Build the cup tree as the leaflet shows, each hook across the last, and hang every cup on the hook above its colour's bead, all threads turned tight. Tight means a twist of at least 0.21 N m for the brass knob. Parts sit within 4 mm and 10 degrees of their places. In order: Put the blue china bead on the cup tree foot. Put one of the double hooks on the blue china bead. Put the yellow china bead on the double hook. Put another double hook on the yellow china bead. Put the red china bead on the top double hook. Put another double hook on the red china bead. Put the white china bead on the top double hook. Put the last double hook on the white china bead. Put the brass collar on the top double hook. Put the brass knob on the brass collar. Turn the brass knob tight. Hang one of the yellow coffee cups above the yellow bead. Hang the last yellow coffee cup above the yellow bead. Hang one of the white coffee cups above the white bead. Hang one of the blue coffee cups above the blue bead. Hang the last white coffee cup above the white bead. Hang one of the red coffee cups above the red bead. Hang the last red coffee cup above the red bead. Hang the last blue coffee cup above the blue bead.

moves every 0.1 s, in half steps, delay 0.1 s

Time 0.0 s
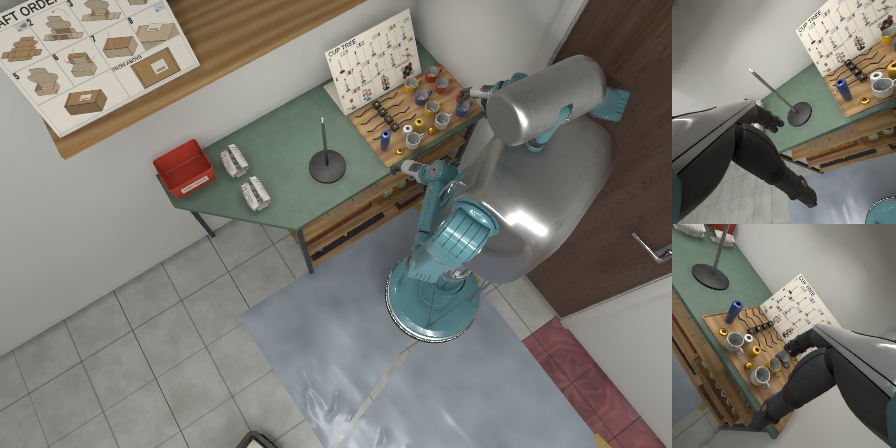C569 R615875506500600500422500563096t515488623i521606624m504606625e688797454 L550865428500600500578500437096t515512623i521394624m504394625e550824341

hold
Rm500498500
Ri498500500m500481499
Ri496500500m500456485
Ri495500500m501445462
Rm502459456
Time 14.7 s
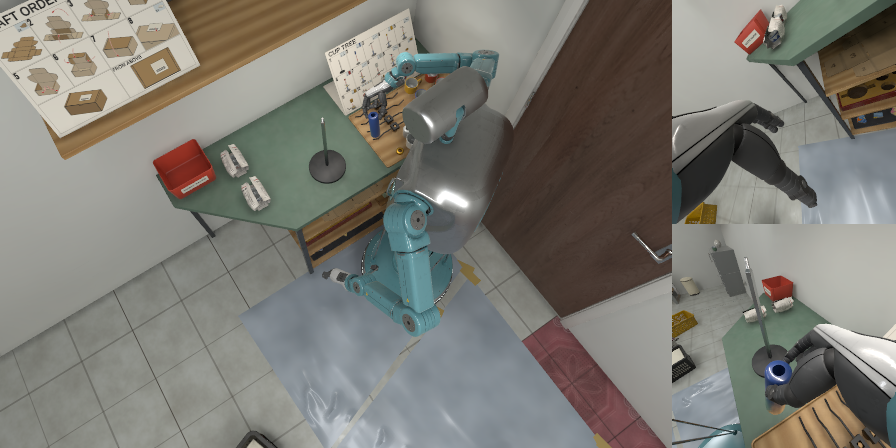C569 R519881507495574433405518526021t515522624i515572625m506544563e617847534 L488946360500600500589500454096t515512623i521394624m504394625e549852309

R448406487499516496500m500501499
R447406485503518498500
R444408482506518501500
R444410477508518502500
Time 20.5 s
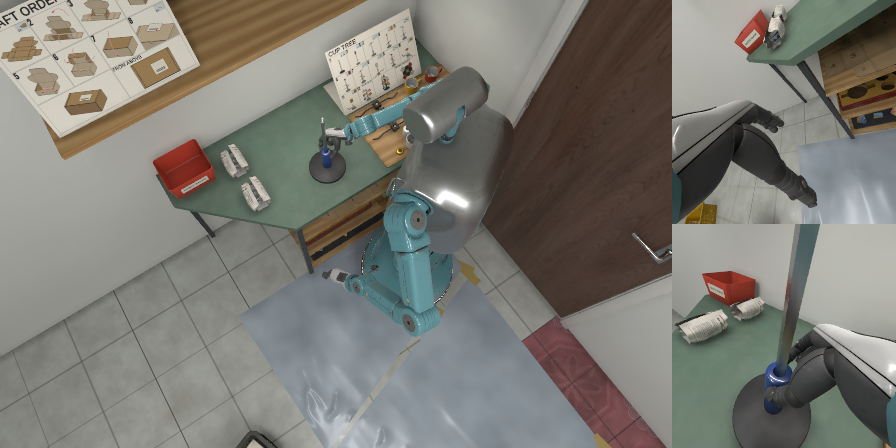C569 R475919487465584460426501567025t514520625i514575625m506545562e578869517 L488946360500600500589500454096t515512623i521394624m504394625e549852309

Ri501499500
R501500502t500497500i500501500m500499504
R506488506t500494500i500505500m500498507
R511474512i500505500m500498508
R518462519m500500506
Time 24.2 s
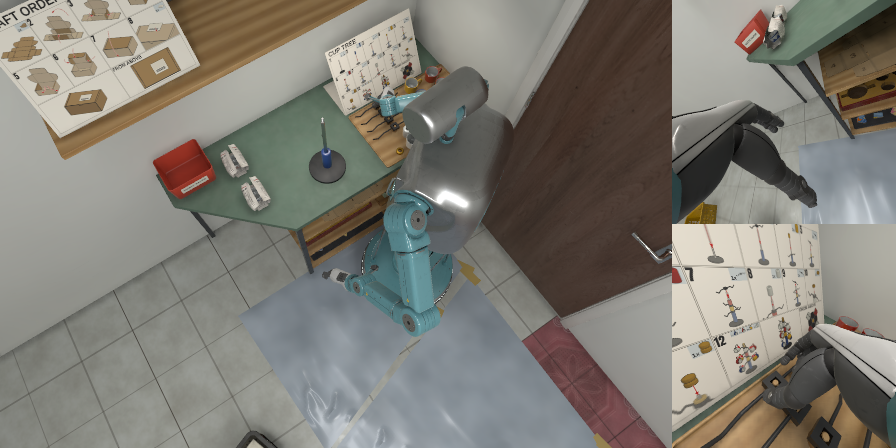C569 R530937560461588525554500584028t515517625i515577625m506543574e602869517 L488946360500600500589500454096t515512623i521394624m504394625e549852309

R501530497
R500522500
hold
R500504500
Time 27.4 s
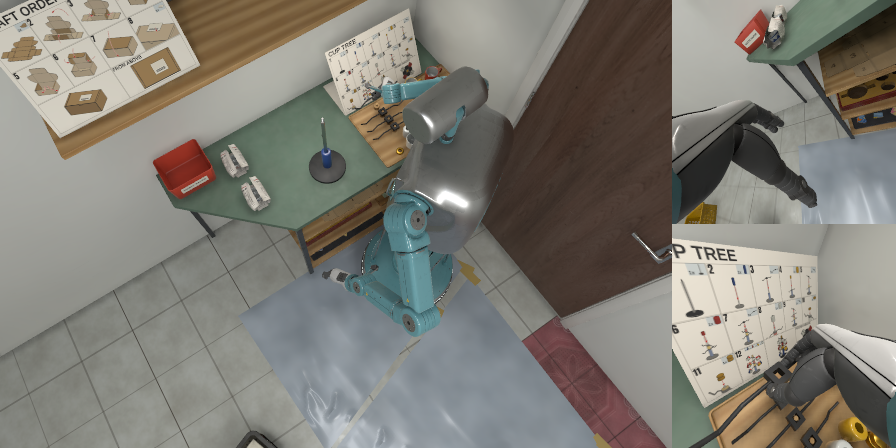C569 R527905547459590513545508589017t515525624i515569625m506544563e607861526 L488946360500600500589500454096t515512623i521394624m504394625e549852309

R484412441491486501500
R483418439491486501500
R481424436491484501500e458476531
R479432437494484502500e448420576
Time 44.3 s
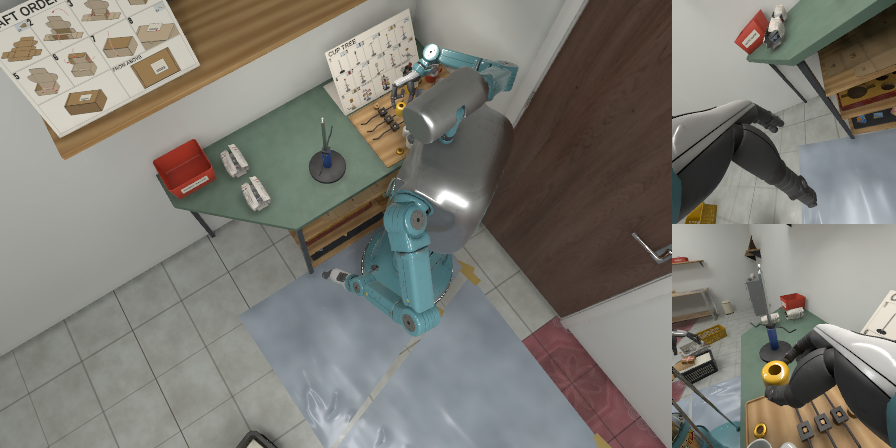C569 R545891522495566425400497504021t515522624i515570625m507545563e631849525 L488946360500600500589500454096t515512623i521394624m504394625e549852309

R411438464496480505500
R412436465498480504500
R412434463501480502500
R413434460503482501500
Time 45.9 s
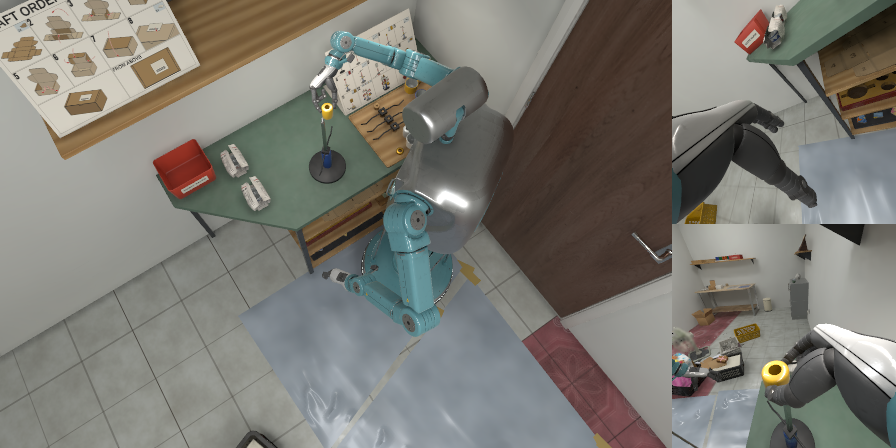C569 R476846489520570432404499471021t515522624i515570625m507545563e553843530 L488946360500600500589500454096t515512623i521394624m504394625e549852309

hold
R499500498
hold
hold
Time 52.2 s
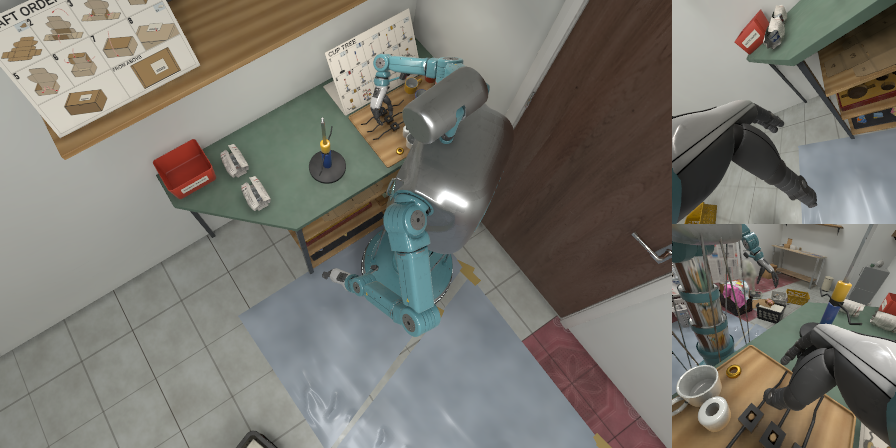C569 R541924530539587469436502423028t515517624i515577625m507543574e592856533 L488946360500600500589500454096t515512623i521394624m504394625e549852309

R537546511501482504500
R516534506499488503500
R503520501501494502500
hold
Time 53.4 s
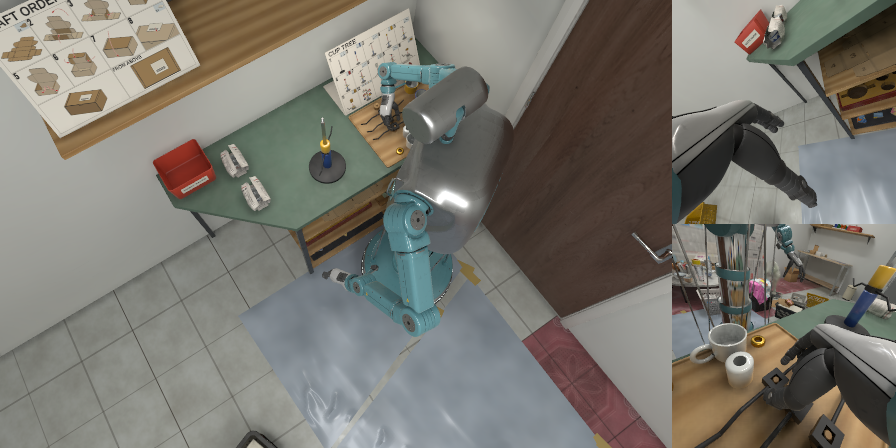C569 R547940532540588474446500416028t515517624i515577625m507543574e581860529 L488946360500600500589500454096t515512623i521394624m504394625e549852309

R500514500
R500504500
hold
Rt500502500i500497500
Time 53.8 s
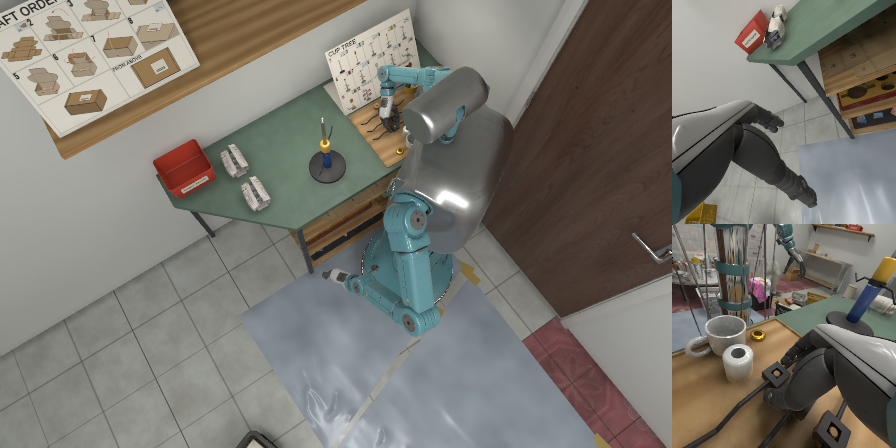C569 R547942532540588475446500416028t515517624i515577625m507543574e579860528 L488946360500600500589500454096t515512623i521394624m504394625e549852309

Rt500504500i500495500
Rt500504500
Rt500504500i500495500
Rt500503500i500495500
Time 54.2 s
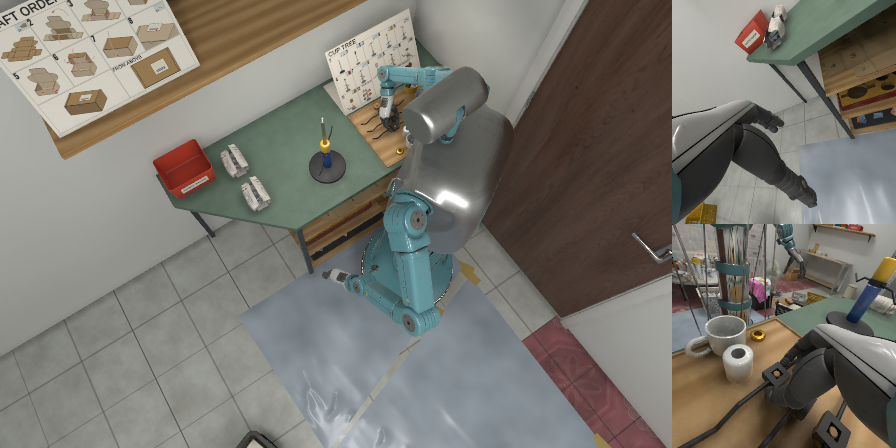C569 R547942532540588475446500416022t515521624i515572625m507543574e579860528 L488946360500600500589500454096t515512623i521394624m504394625e549852309

Rt500503500i500495500
Rt500498500i500495500
Rt500502500i501497500
Rt500507499i501494498m500500498
Rt501513498i501491498m500500497
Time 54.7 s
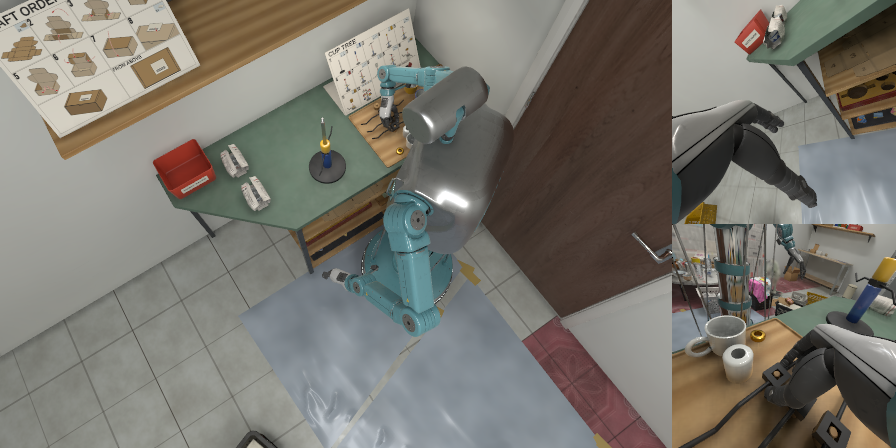C569 R547942532540588475446500416020t515521624i515568626m507543574e579860528 L488946360500600500589500454096t515512623i521394624m504394625e549852309

Ri501490497m500500497
R500500500t501512497i501489497m500500497
Rt501512497i502488497m500500497
Rm500500497
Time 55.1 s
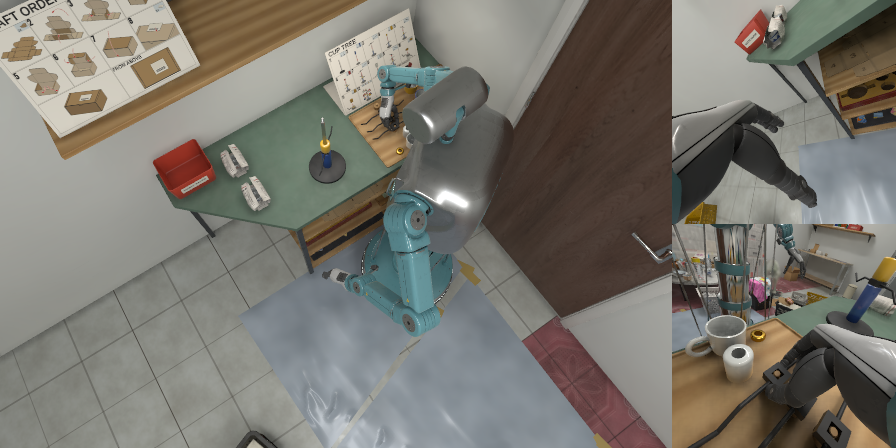C569 R547942532540588475446500416017t515524624i515568625m507543569e579860528 L488946360500600500589500454096t515512623i521394624m504394625e549852309

Rt501512498i501488497m500500497
hold
R500492500m500500497
R500476500
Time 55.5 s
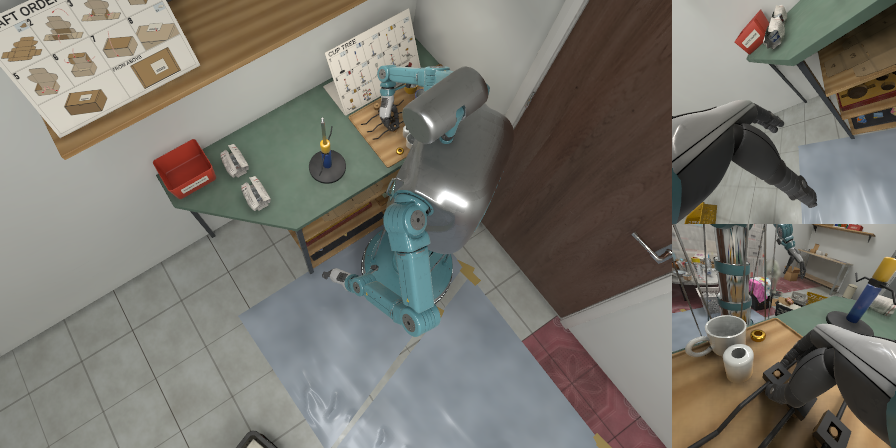C569 R547942532540588475446500416017t515524624i515568625m507543566e580860528 L488946360500600500589500454096t515512623i521394624m504394625e549852309

R498456501500502500500
R497438499499504498500m500501498e551478526
R489422495498510497500t501513497
R478410488497514495500
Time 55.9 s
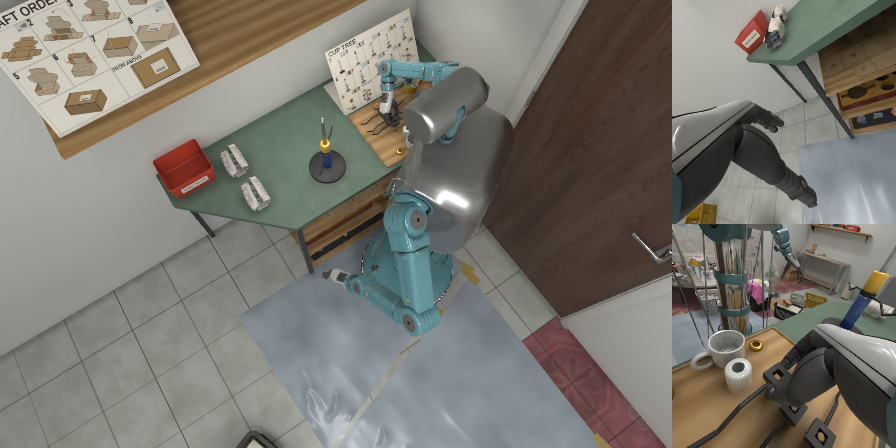C569 R546930532540588473443501418017t515524624i515568625m507544563e590856533 L488946360500600500589500454096t515512623i521394624m504394625e549852309

R466402482497518495500m500501499
R457404476497520495500
R449408471497520495500
R444410470497522495500
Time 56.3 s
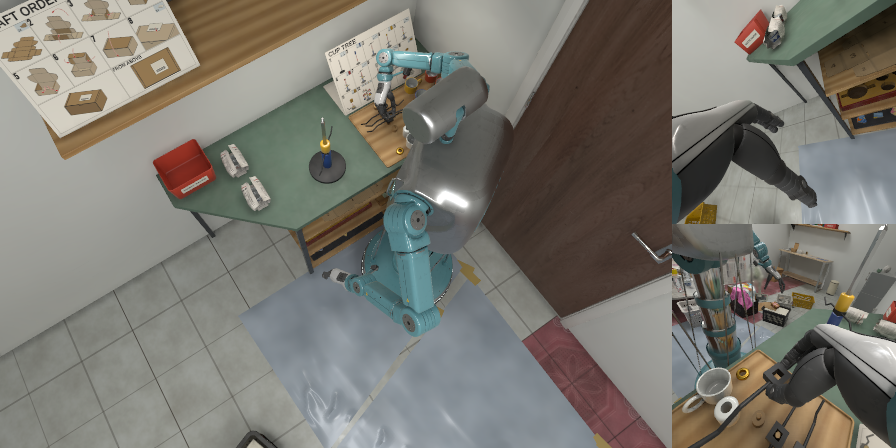C569 R538910527539586467433502426018t515524624i515568625m507545563e595852537 L488946360500600500589500454096t515512623i521394624m504394625e549852309

R443412469497522495500
R442414467499522496500
R442414464499524496500
R442416464499524498500e486482512
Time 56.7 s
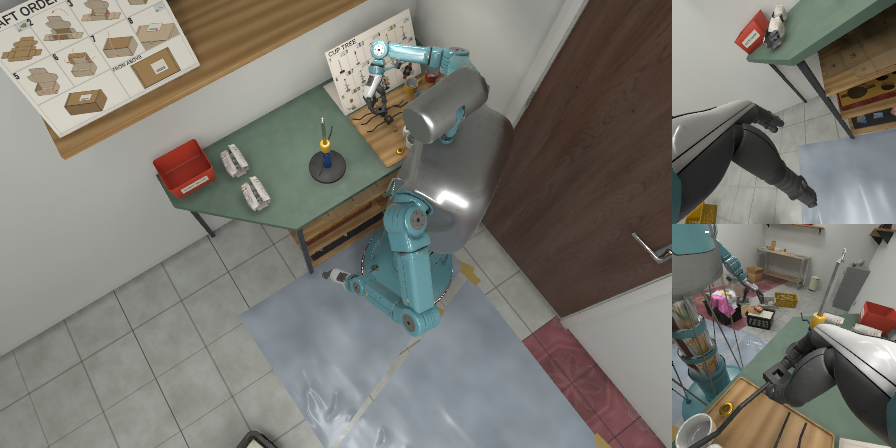C569 R525891520536585461422504438018t515524624i515568625m507545563e594849539 L488946360500600500589500454096t515512623i521394624m504394625e549852309

R439416464500524500500
R438418462501524502500
R436420459501524502500
R434424460501524502500
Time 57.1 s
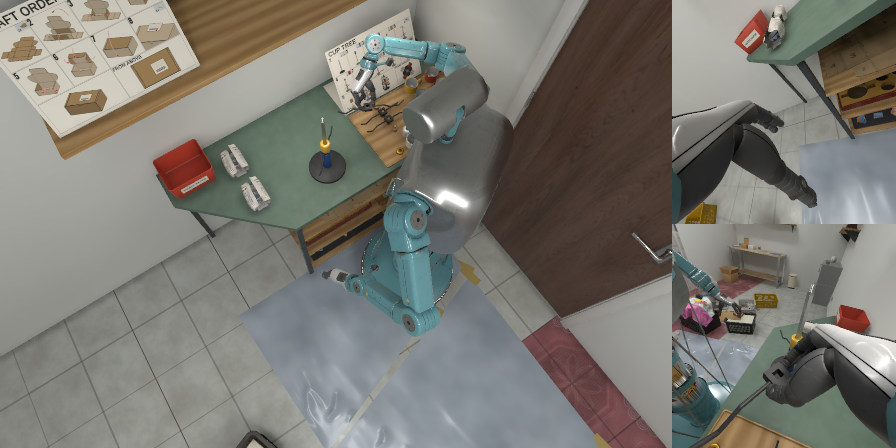C569 R512874511528585456413504452018t515524624i515568625m507545563e588846540 L488946360500600500589500454096t515512623i521394624m504394625e549852309

R432426459502522503500
R429430456503522505500
R427434453503520505500
R424438452503520505500
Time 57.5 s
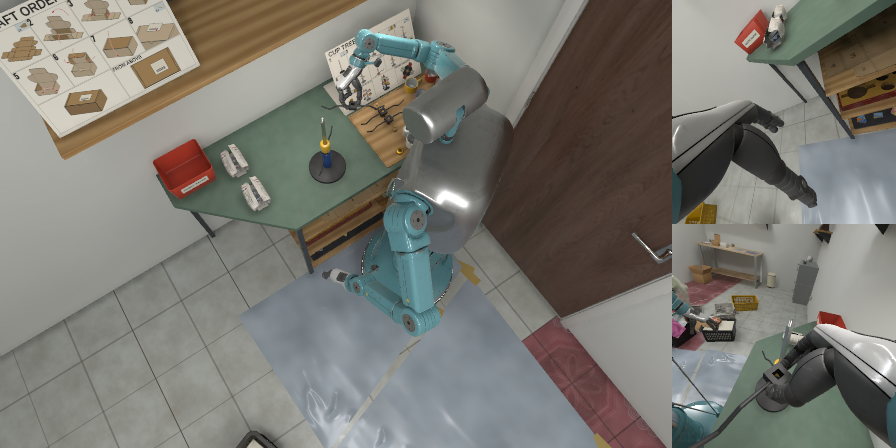C569 R497860502519587454406503466018t515524624i515568625m507545563e576844540 L488946360500600500589500454096t515512623i521394624m504394625e549852309

R423444453502518503500
R420450453501518504500
R425466457501514504500
R435486461502508503500
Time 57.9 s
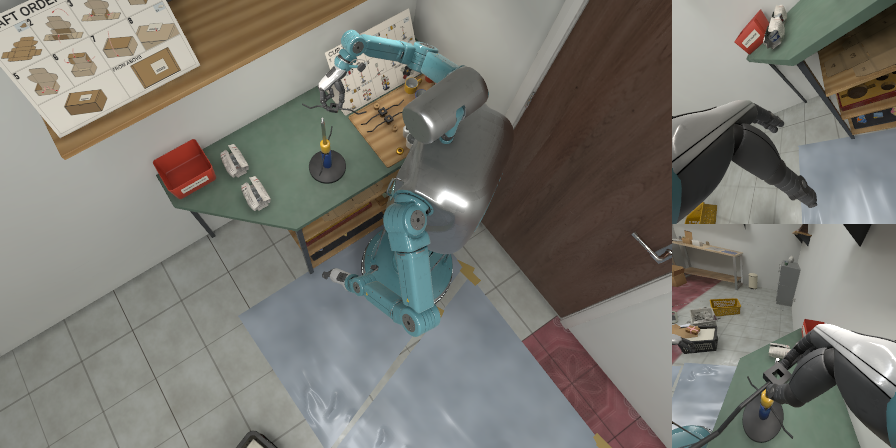C569 R481850492512588454403501477018t515524624i515568625m507545563e561841536 L488946360500600500589500454096t515512623i521394624m504394625e549852309

R455506472
R476520485
R489522495
hold
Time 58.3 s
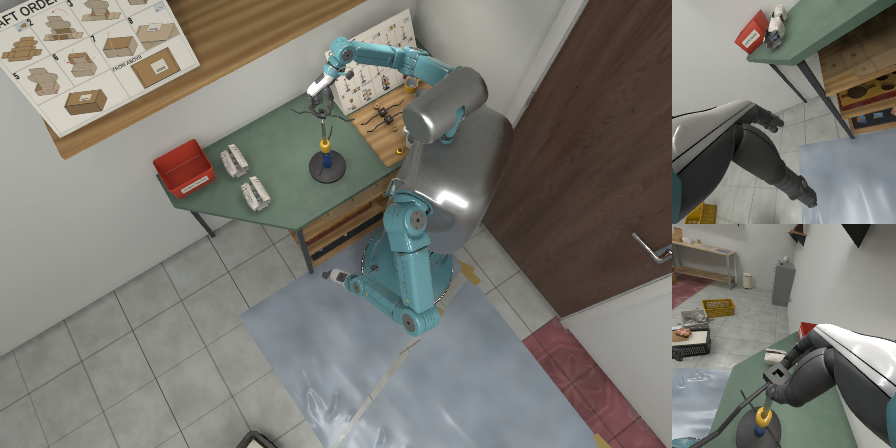C569 R474853488511588454402501478018t515524624i515568625m507545563e555842532 L488946360500600500589500454096t515512623i521394624m504394625e549852309

hold
hold
R500510500498500501500
R502522499
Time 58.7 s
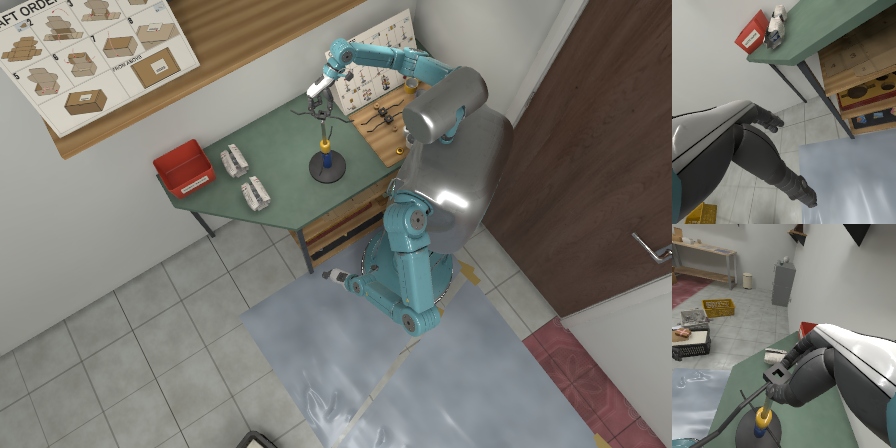C569 R474854488510588454402500478018t515524624i515568625m507545563e556842532 L488946360500600500589500454096t515512623i521394624m504394625e549852309

R502528499
R500530500
R500530500
R500530500
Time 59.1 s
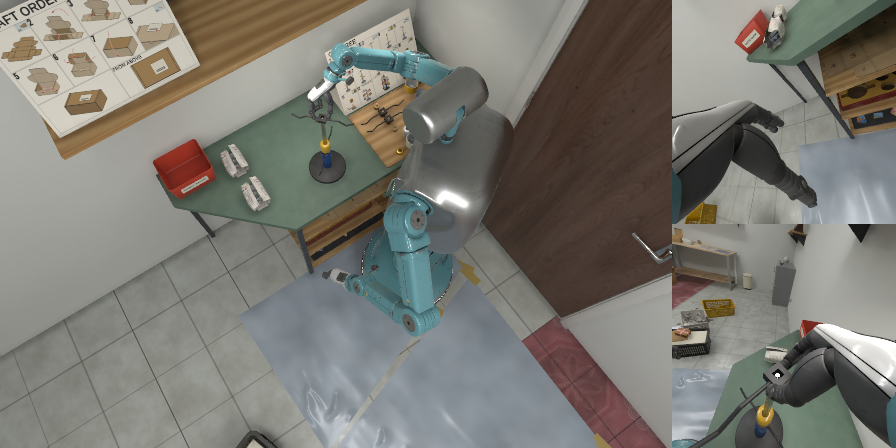C569 R474860488510588454402500479018t515524624i515568625m507545563e558845531 L488946360500600500589500454096t515512623i521394624m504394625e549852309

R500530500
R500534500
R500548500
R500564500
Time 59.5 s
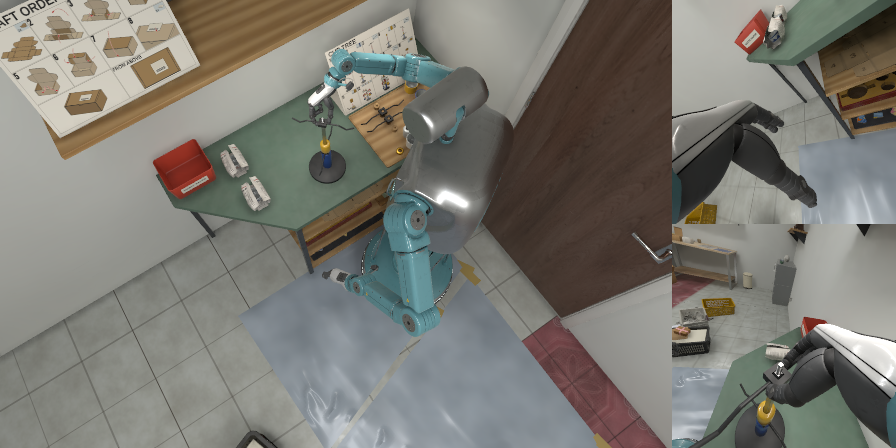C569 R474868488510588454402500478018t515524624i515568625m507545563e559848530 L488946360500600500589500454096t515512623i521394624m504394625e549852309

R500580500
R500588500
R500588500
R500580500
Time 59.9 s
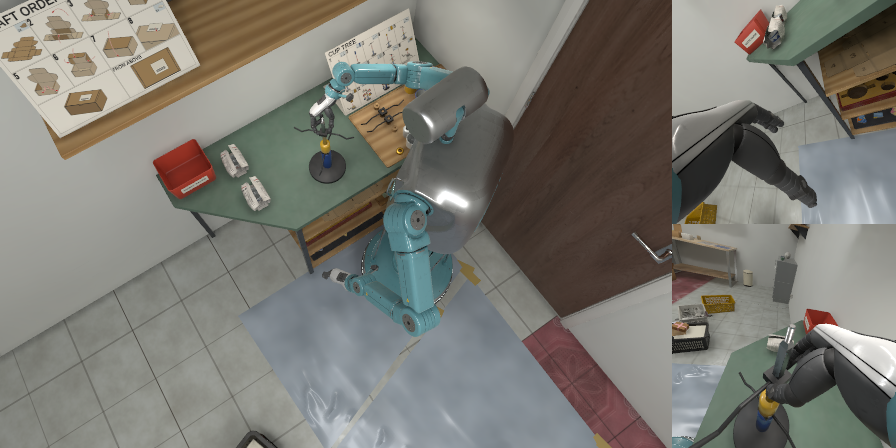C569 R474885488510588453402500478018t515524624i515568625m507545563e563855526 L488946360500600500589500454096t515512623i521394624m504394625e549852309

R502564499
R502546499
R501530502
R500522500
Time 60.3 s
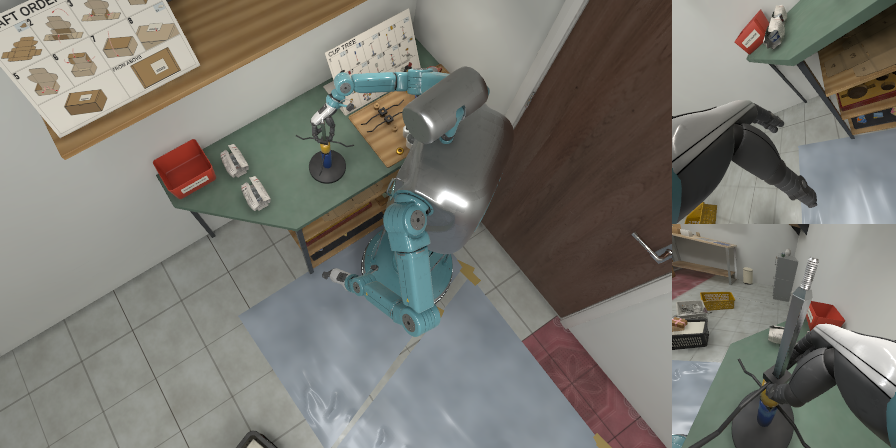C569 R474896488510588454402500478018t515524624i515568625m507545563e564858524 L488946360500600500589500454096t515512623i521394624m504394625e549852309

R500512500
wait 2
Rt501506499i501494499
Rt501500500i500499500
Rt500499500i500501500
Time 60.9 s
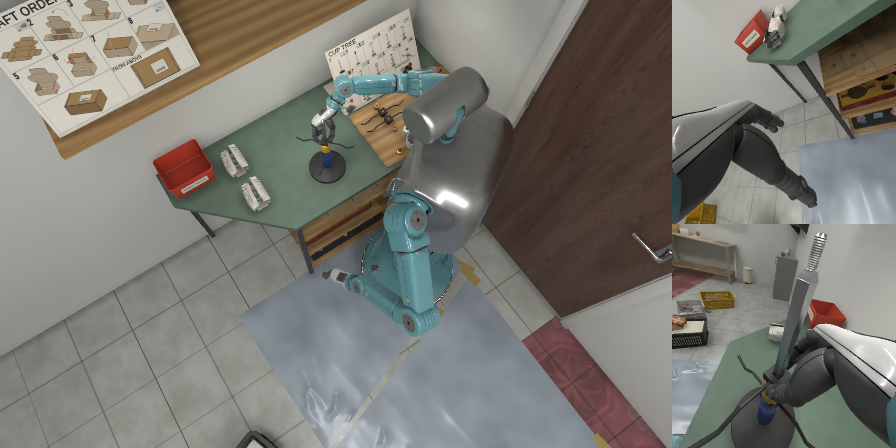C569 R474898488510588454402500479019t515523624i515569625m507545563e564859523 L488946360500600500589500454096t515512623i521394624m504394625e549852309

Rt500499500i500501500
Rt500499500i500501500
hold
R498492504t500495500i500505500m500500501
R496478512i500507500m500499505
R495464521t500497500m500499506
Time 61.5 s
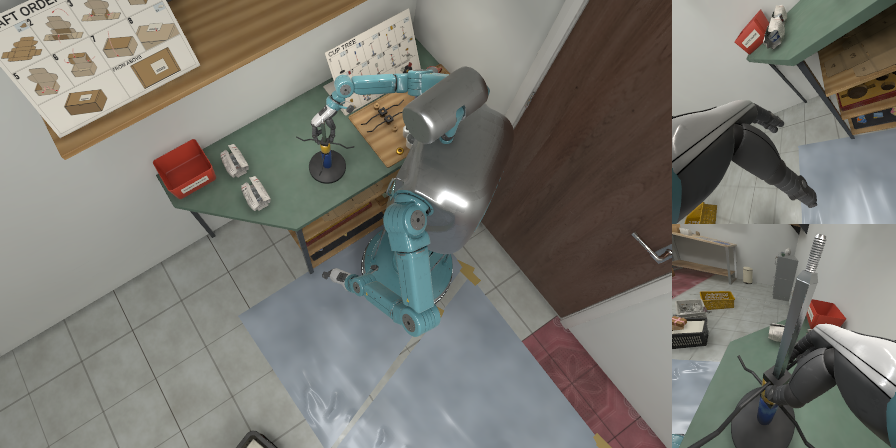C569 R474897489510588454402500478024t515519624i515573625m507545563e563858524 L488946360500600500589500454096t515512623i521394624m504394625e549852309

R495452525t500499500i500502500m500500506
R496446527499506498500t500496500i500503500m500500506
R497440528497518499500m500499505
R501444526497528499500
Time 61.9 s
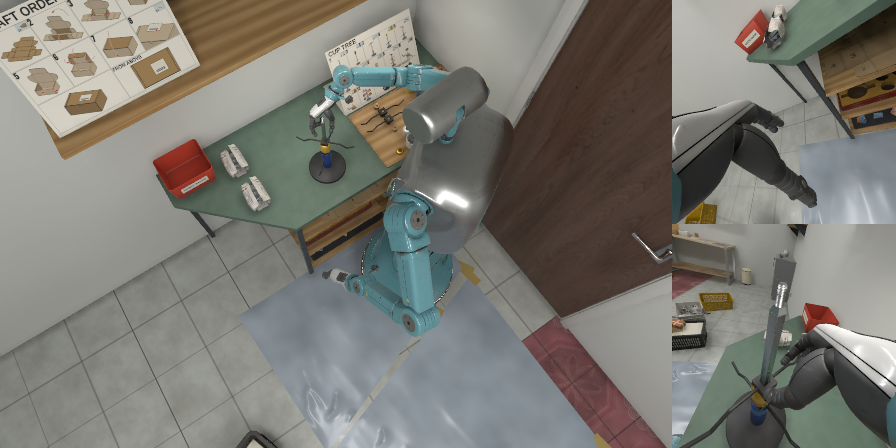C569 R473886494509588453402500482030t515516624i515578625m507544571e563854528 L488946360500600500589500454096t515512623i521394624m504394625e549852309

R506454527497534499500m499500502
R514468524497538499500
R518482524499540498500m500500501
R525496522498540497500e546502515
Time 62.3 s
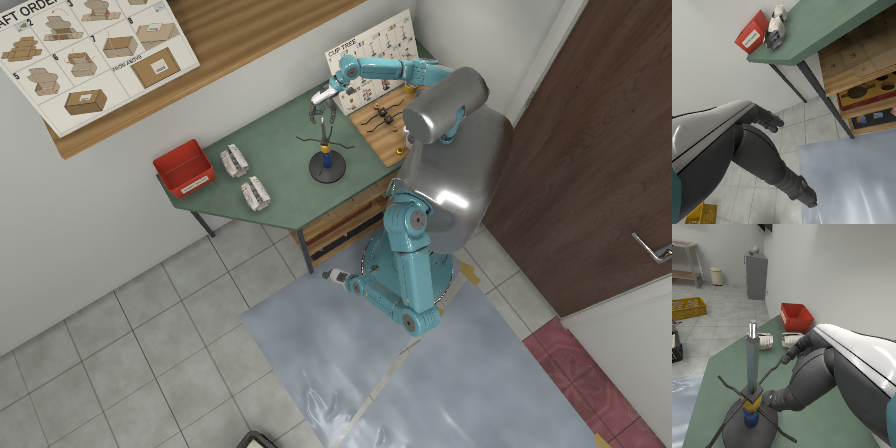C569 R474878499497587451400501507032t515514624i515579625m506544574e571853532 L488946360500600500589500454096t515512623i521394624m504394625e549852309

R530506523496540498500
R537514526499540498500
R541518528499540498500
R546522529499540498500
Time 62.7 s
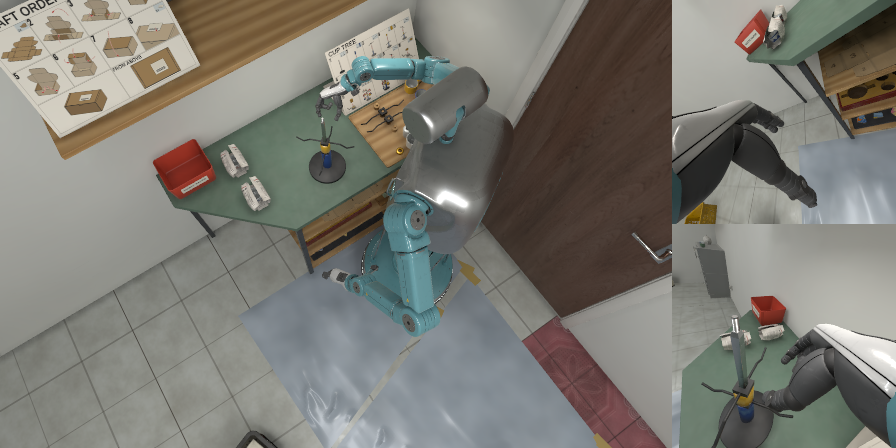C569 R480879504484587453406502535032t515514624i515579625m506543574e582855533 L488946360500600500589500454096t515512623i521394624m504394625e549852309

R552526530499540498500
R557528534501540497500
R561532536501540497500
R565534539501540497500
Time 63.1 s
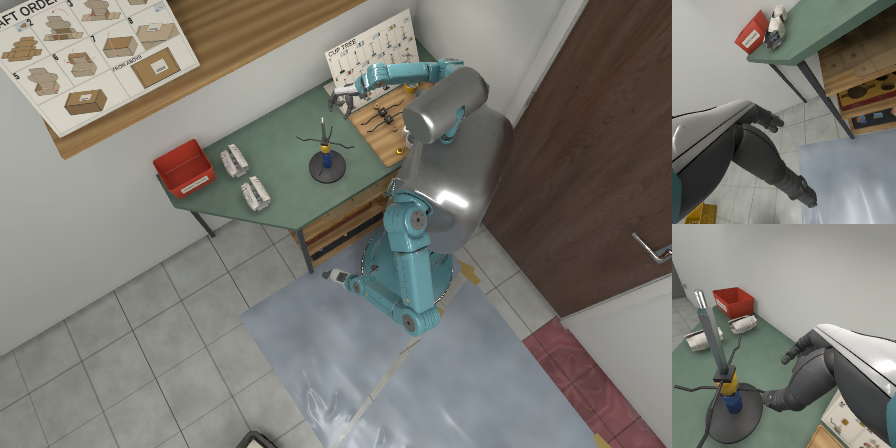C569 R491884512472587459421503561032t515514624i515579625m506543574e596857532 L488946360500600500589500454096t515512623i521394624m504394625e549852309

R567534539501540497500
R571534541501540497500
R574536542501540497500
R577536542501540497500
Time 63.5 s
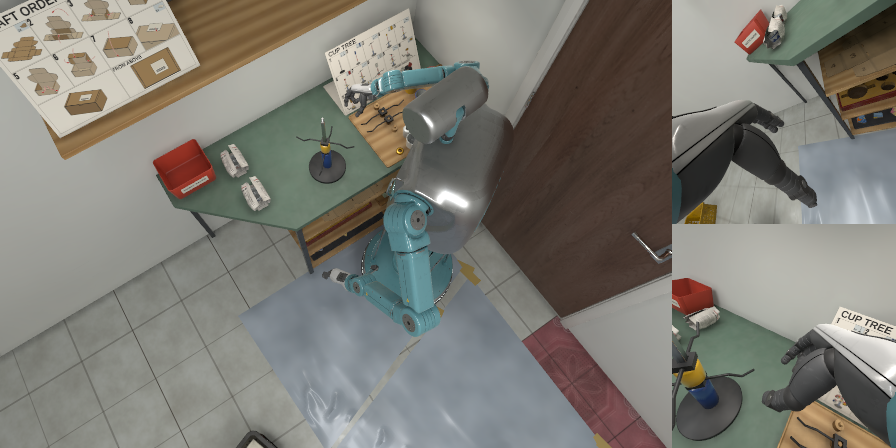C569 R505891521462587468442504581032t515514624i515579625m506543574e611857529 L488946360500600500589500454096t515512623i521394624m504394625e549852309

R578536544502540499500
R573532540502536499500e560488479
R566528533502532499500e549490479
R551522526502526499500e535494481
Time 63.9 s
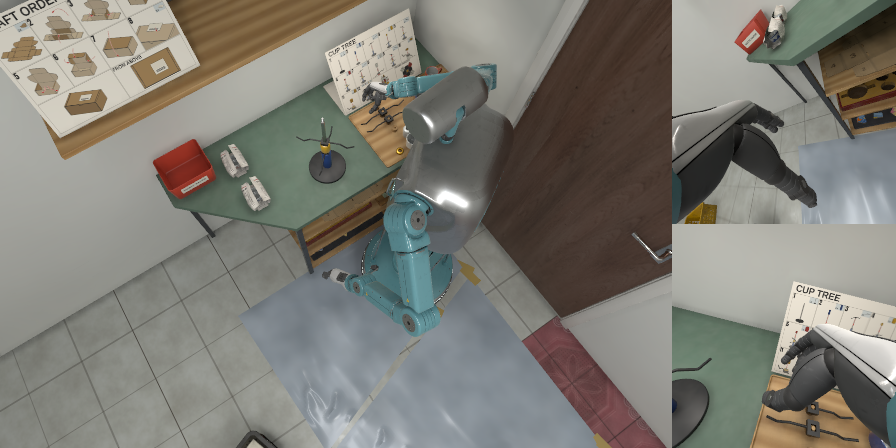C569 R520898530456587480466504594032t515514624i515579625m506543574e624855525 L488946360500600500589500454096t515512623i521394624m504394625e549852309

R538518520502520499500
R523510513502512499500
hold
hold
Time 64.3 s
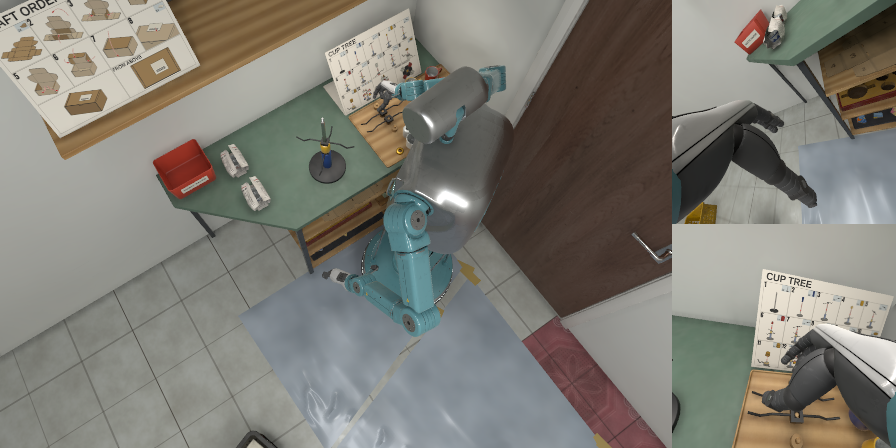C569 R527901534454588486478503597032t515514624i515579625m506543574e628854522 L488946360500600500589500454096t515512623i521394624m504394625e549852309

hold
R512506507499506498500
R528512513500512500500
R549520523502522499500
R563524530502530499500
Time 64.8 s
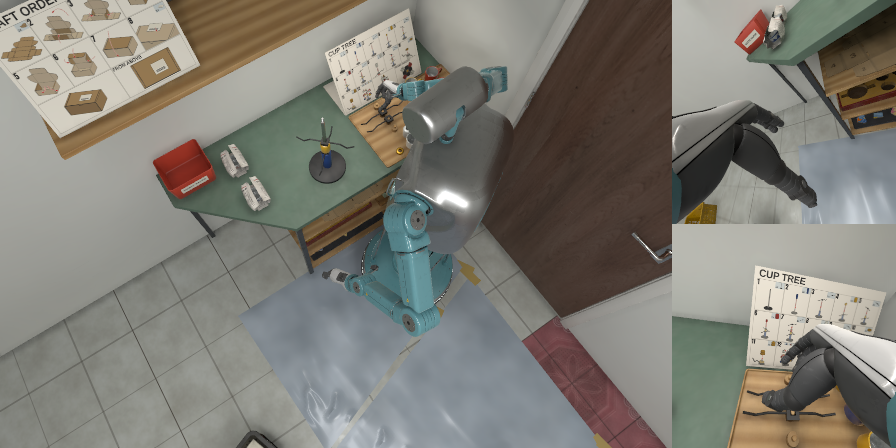C569 R531903536454588489483503599032t515514624i515579625m506543574e632854519 L488946360500600500589500454096t515512623i521394624m504394625e549852309

R574528535502536499500
R581530537502538499500e540496459
R585530537503538501500e539496457
R585528537504540499500e534500453
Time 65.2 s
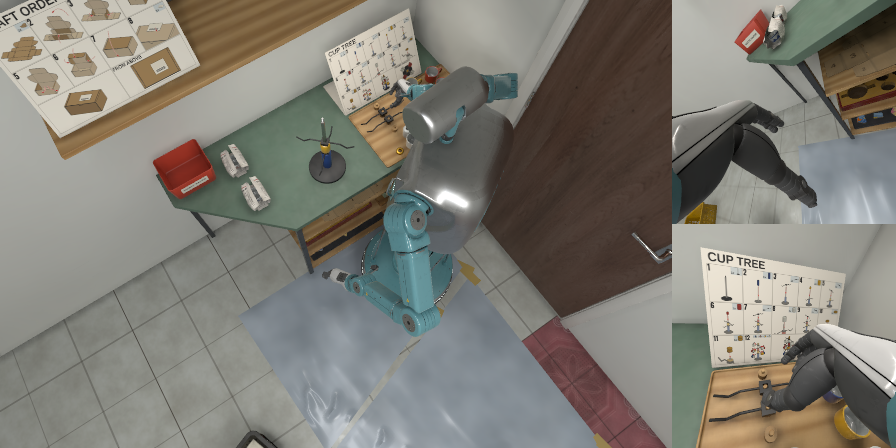C569 R547909544453588502509503600032t515514624i515579625m506543574e640853511 L488946360500600500589500454096t515512623i521394624m504394625e549852309

R586528534503540498500e528504452
R584526532502540499500e525502454
R586526531503540501500e522502454
R587522528503540501500e518504454
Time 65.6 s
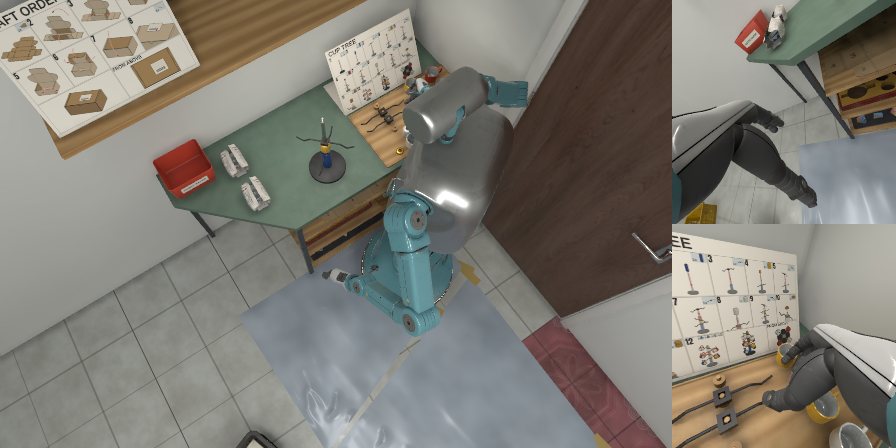C569 R565914551456588517537501593032t515514624i515579625m506543574e646853501 L488946360500600500589500454096t515512623i521394624m504394625e549852309

R587522526503540501500e514506457
R586520527504540499500e510506462
R584520525503540498500
R583518523503540501500
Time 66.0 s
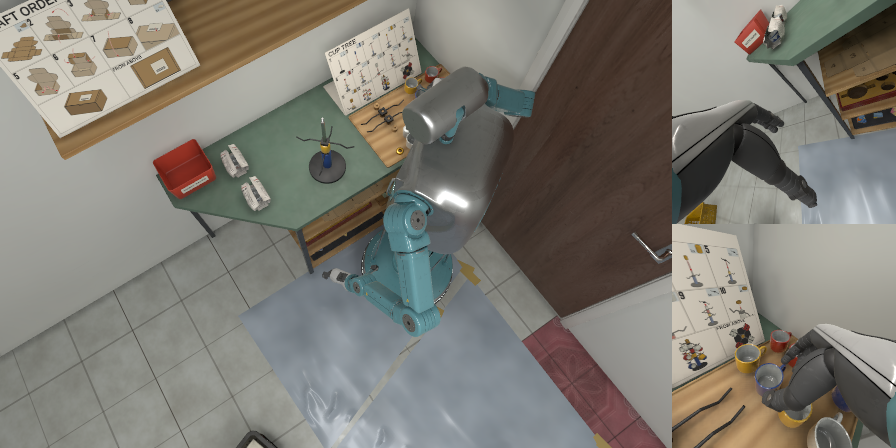C569 R583919558462587531562499579032t515514624i515579625m506543574e648855493 L488946360500600500589500454096t515512623i521394624m504394625e549852308

R582518522503540501500
R580516519503538501500e499508477
R576516519503538501500e496508483
R574516517503540501500e491512487
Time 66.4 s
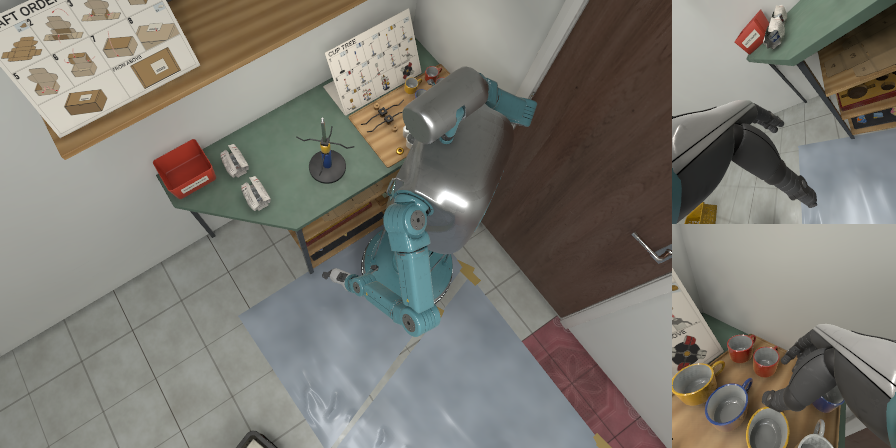C569 R601922563472587541581499558032t515514624i515579625m506543574e648856487 L488946360500600500589500454096t515512623i521394624m504394625e549852309

R568516515503540501500
R562514514501540502500
R556514511501540502500
R547516509501538502500
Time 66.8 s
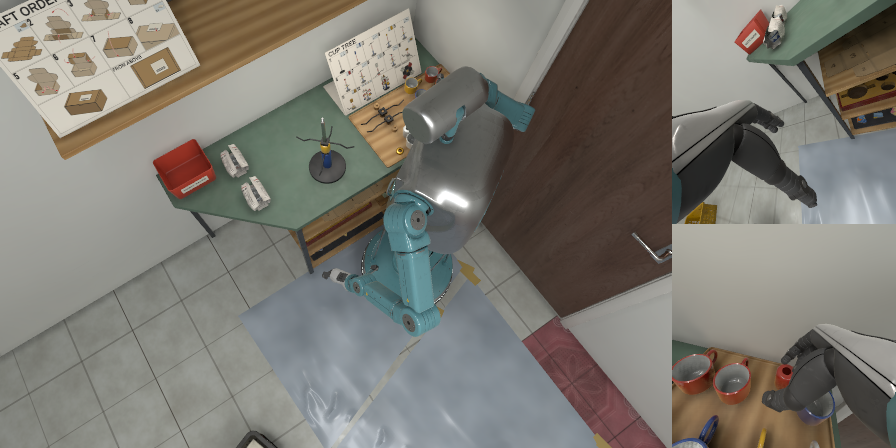C569 R615925566484586549595499533032t515514624i515579625m506543574e645860485 L488946360500600500589500454096t515512623i521394624m504394625e549852309

R533514507503534501500e476522504
R522512504503528501500
R511510502502520499500
R506508501500514500500
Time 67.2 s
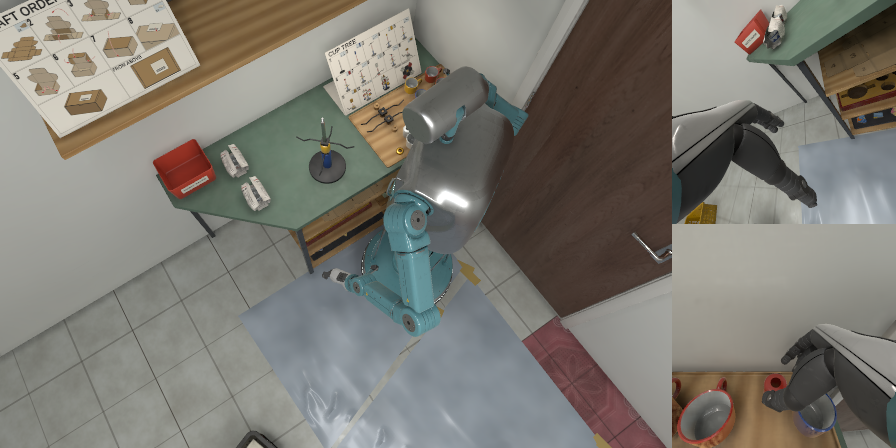C569 R622928567495585553599500510032t515514624i515579625m506543574e640865486 L488946360500600500589500454096t515512623i521394624m504394625e549852309

R500504500500508500500
hold
R500500500
hold
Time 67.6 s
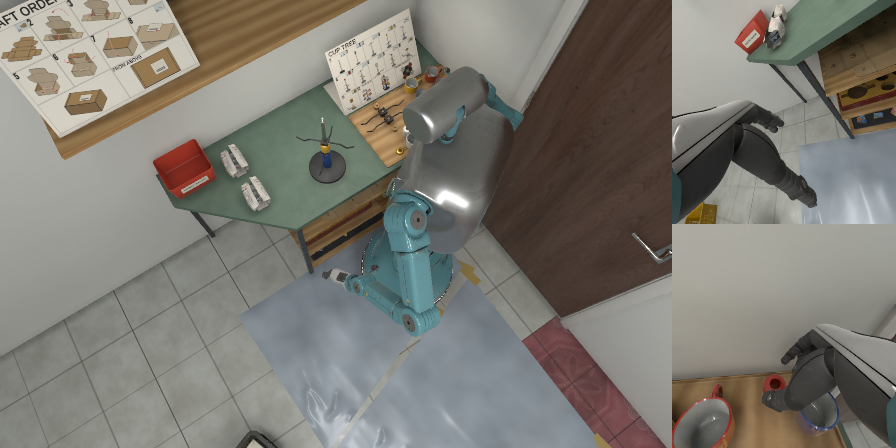C569 R623929568497585553600500505032t515514624i515579625m506543574e639866486 L488946360500600500589500454096t515512623i521394624m504394625e549852309

hold
R501512502
R501526502
R501538502
R500542500
